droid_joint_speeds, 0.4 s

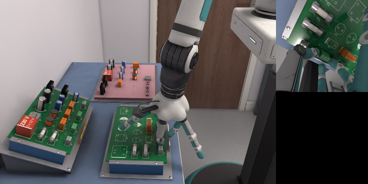R joints -42 42 117 -18 20 169, 415 286 43, 10 -6 -99, -34 -94 3, 29, tips 0 -23 146, 112 -37 130, 13 19 146, -13 18 146, -112 -36 130. Torso joints 816. Base. Camera 455 846 516, 5 -86 -51, -100 -5 -1

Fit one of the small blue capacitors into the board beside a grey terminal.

[0.00, -0.02, 0.01, 0.01, 0.01, -0.01, 0.81, 0.000, 0.000, 0.000, 0.000, 0.000, 0.000, 0.000, 0.000, 0.000, 0.000, 0.000, 0.000, 0.000, 0.000, 0.000, 0.000, 0.000, 0.000, 0.000]
